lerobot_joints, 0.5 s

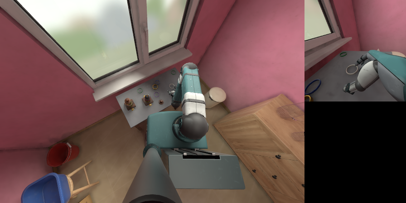R joints 8 94 105 -81 66, 516 -26 58, 65 46 -60, 58 -82 0, 48, tips 15 4 124, 15 90 126, 6 44 74. Torso joints 818. Camera -4 173 1023, 36 0 -93, 1 -100 0
{"j1.pos": 7.9, "j2.pos": 94.4, "j3.pos": 105.4, "j4.pos": -81.3, "j5.pos": 65.7, "grip.pos": 50, "thumb_x.pos": 15.0, "thumb_y.pos": 3.7, "thumb_z.pos": 124.4, "index_x.pos": 14.7, "index_y.pos": 89.6, "index_z.pos": 125.5, "middle_x.pos": 6.1, "middle_y.pos": 43.8, "middle_z.pos": 73.9, "t1.pos": 817.9}

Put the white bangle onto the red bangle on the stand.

{"j1.pos": 12.7, "j2.pos": 93.9, "j3.pos": 100.5, "j4.pos": -75.9, "j5.pos": 65.5, "grip.pos": 50, "thumb_x.pos": 15.0, "thumb_y.pos": 3.8, "thumb_z.pos": 124.5, "index_x.pos": 14.8, "index_y.pos": 89.8, "index_z.pos": 125.5, "middle_x.pos": 6.1, "middle_y.pos": 43.8, "middle_z.pos": 73.5, "t1.pos": 817.9}
